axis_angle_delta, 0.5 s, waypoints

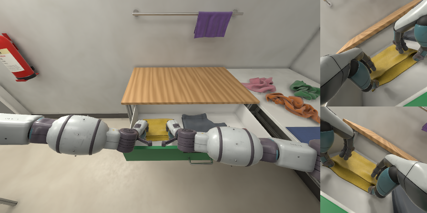R 671 -61 46, 23 10 -97, 96 11 24, 34, tips 21 31 153, 30 85 155, 6 86 154. L 669 97 46, 22 -9 -97, -97 7 -23, 34, tips 21 -30 153, 30 -85 155, 6 -85 155. Base. Head 0 42. Camera 237 0 672, 74 0 -67, 0 -100 0

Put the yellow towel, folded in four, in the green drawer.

right position: 0.8 0.0 0.8; rotation: 0.00 1.00 0.00 0.5; gripper: 3.5; thumb: 0.0 0.0 0.0; index: 0.0 0.0 0.0; middle: 0.0 0.0 0.0
left position: 0.8 0.0 0.8; rotation: 0.00 1.00 0.00 0.5; gripper: 3.5; thumb: 0.0 0.0 0.0; index: 0.0 0.0 0.0; middle: 0.0 0.0 0.0
base: 0.0 0.0 0.0
head: 0.0 -0.1
